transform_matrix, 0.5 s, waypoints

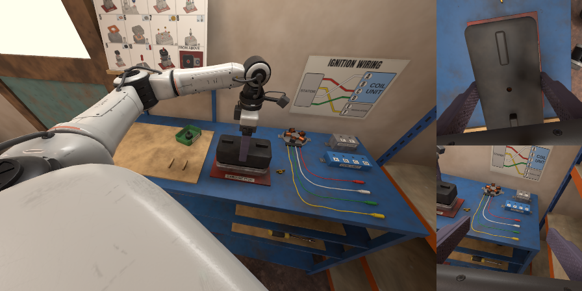R 382 -254 358, 73 47 -50, 57 -82 5, 128. L 491 253 114, 0 0 -100, -86 -52 0, 97. Base. Head 42 43. Camera 132 56 493, 54 49 -68, 67 -74 0
right matrix: 0.387 0.565 0.729 0.382 0.317 -0.823 0.471 -0.254 0.866 0.049 -0.497 0.358; gripper: 0.128
left matrix: 0.518 -0.855 0.002 0.491 -0.855 -0.518 0.000 0.253 0.001 -0.002 -1.000 0.114; gripper: 0.097
base: 0.000 0.000 0.000
head: 0.734 0.749

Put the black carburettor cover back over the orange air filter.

left matrix: 0.519 -0.855 0.002 0.491 -0.855 -0.519 -0.001 0.253 0.002 -0.002 -1.000 0.090; gripper: 0.092
